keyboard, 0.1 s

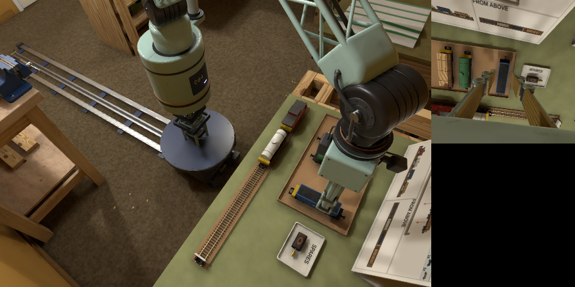R 206 671 284, 0 100 0, -55 0 -84, 50. Camera 760, -9 82 56, 99 11 0

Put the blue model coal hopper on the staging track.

> f11
